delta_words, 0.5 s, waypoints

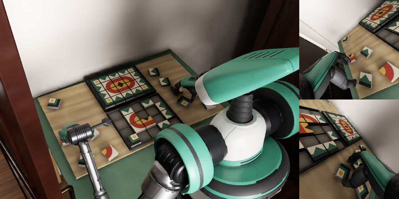R 239 1019 995, -1 100 2, -80 -3 59, 57, tips 15 10 124, 24 82 125, 6 83 125, -10 40 66, -21 39 59. L -206 960 662, 0 100 0, 53 0 -84, 58, tips 15 -10 124, 24 -83 125, 6 -83 126, -10 -40 66, -21 -39 60. Base. Camera 1070, 5 72 69, 100 -7 0

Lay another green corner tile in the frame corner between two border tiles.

R right 1 down 23 open 1t500500500i500499500m500500500r500500500l500500499 L right 0 open 1t500500500i500500500m500500500r500500499l500500500 B500500500
